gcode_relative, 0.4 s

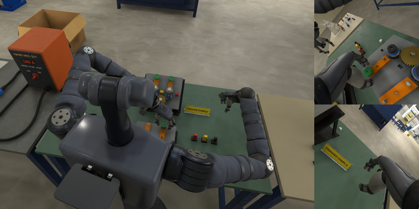R 620 -323 133, 0 0 -100, 94 34 0, 48, tips 15 15 124, 24 78 126, 6 78 125, -10 40 65, -21 39 59. L 394 -39 90, 0 0 -100, -4 100 0, 46, tips 16 -17 124, 23 -77 126, 6 -78 125, -10 -42 60, -22 -41 55. Base. Camera -210 -192 938, 64 21 -74, 35 -93 4

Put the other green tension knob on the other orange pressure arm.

T1 G91 G1 X0.0 Y0.0 Z0.0 A0.0 B0.0 C0.0 S48.4
T2 G91 G1 X-0.2 Y0.5 Z17.2 A0.0 B0.0 C0.0 S44.9
T2 M100 (middle) 0.0 1.8 0.1
T2 M100 (ring) 0.1 0.6 2.9
T2 M100 (little) 0.4 1.3 4.0
